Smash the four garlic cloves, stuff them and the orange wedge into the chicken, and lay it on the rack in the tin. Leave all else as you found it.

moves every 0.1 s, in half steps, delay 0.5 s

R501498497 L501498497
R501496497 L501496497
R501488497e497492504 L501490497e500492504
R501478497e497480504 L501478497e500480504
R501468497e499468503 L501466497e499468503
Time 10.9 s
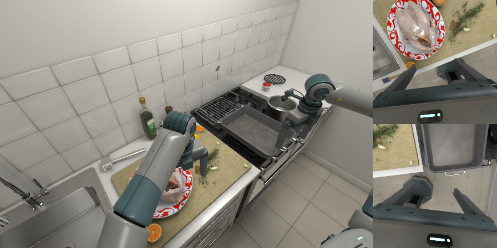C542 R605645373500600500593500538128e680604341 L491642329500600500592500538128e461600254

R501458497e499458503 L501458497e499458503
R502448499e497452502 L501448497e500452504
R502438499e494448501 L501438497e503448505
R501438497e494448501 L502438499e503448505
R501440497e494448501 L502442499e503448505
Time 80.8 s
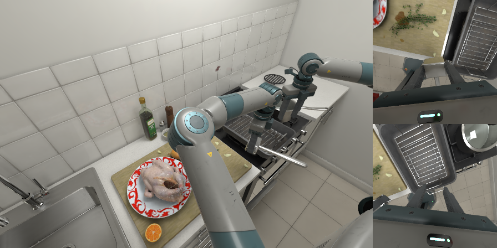C542 R616642409500600500599500513057e694587380 L565648375501600500551500586062e496574323

L390506516500456500500
L388508517500456500500
L388508517500456500500
L390508516500456500500
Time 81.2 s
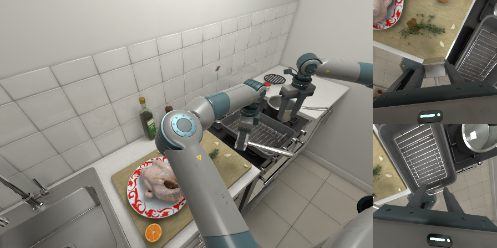C542 R616642410501600499599500513057e694587380 L549649378501600499531500595062e487574318

L390506516501456502500
L392506516501456502500e471512482
L395506517500458500500e475512484
L405504514500462500500
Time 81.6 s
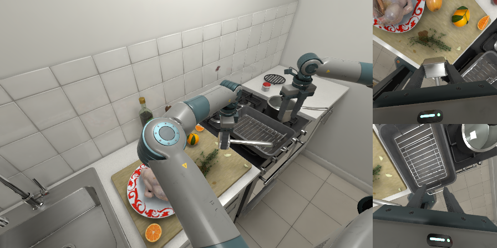C542 R616642410500600499599500513057e694587380 L530651382501600499504501600062e477577313

L416504510500466500500
L433502507503472501500
L447502507503480501500
L468500504503488501500
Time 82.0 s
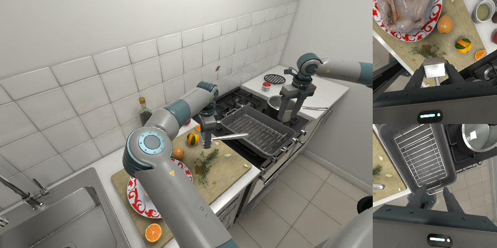C542 R616642410500600500599500513057e695587380 L510653385501600499476501597062e471579309

L486498499
L496496497500498500500
hold
hold
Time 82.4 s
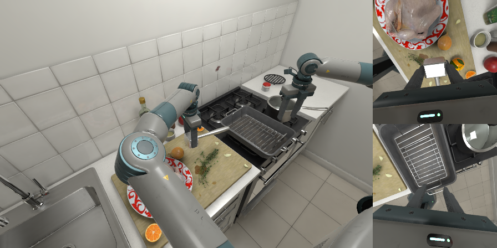C542 R616642410500600499599500513057e695587380 L495654388501600500457501590062e467580307

L521494479502498499500
L540492462502494499500
L564488442502492499500
L575484429499490498500
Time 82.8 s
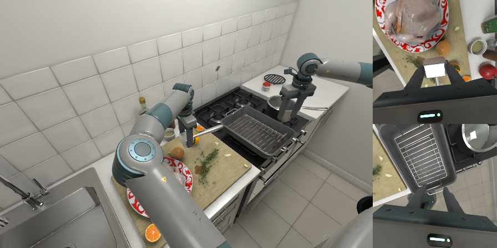C542 R616642410500600499599500513057e695587380 L492654389500600500453500588062e467581307

L587484422499490498500e504462479
L593484416499488498500e512456480
L596488413499488498500
L597494412499486498500
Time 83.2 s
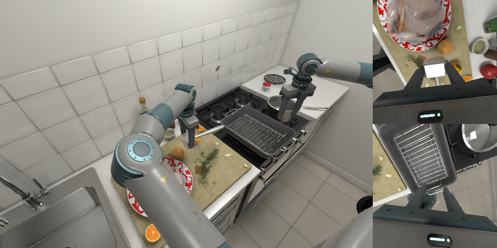C542 R616642410500600499599500513057e695587380 L497654385500600500451500587062e466578304

L591514417499488498500
L580540426499490498500
L552576450499494498500e513516527
L525604475499496498500e507538537
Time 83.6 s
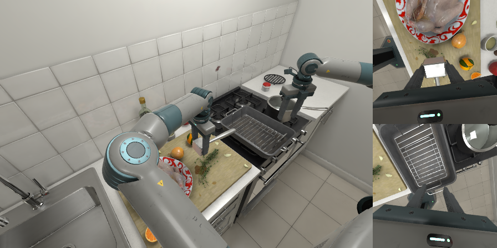C542 R616642410500600499599500513057e695587380 L512652371500600501445499584062e467570299

L507614492
L502608495
L500590496
L502574495
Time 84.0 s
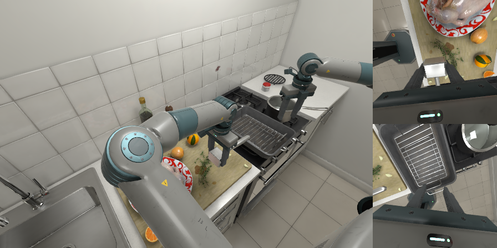C542 R616642410500600499599500513057e694587380 L528656357499600501440499580062e470567300

L500560496
L501550497500500500510
L498532497500500500508
L499514498
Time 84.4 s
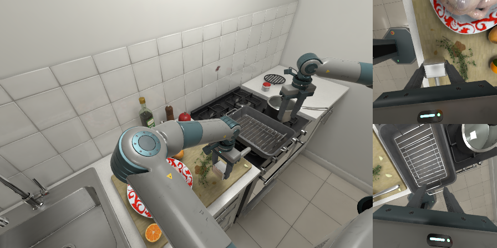C542 R616642410501600499599500513057e694587380 L530676356500600499439500579062e470576307

hold
hold
hold
L501496497
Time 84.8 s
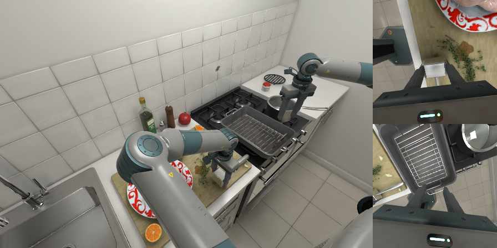C542 R616642410500600500599500513057e694587380 L530688356500600499439500579071e470582310

L502486499497500504500
L503476501495500507500e525480511
L505470502493500508500
L504472500493500508500
L503480498
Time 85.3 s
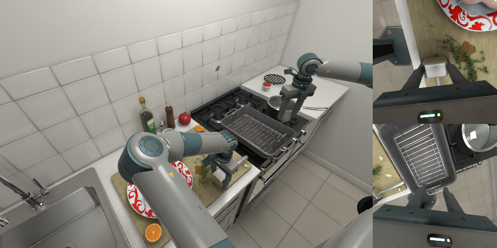C542 R616642410500600500599500513057e694587380 L530689356500600500439500579070e470583310

hold
hold
L498498497500500500460
L499498498500500500460
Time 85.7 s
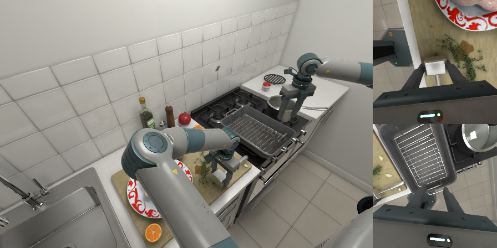C542 R616642410500600499599500513057e694587380 L531685356496600497439500579070e474579312

L501498497500500500460
L501498497501500502490
L501498497501500502490
L500498496500500500490
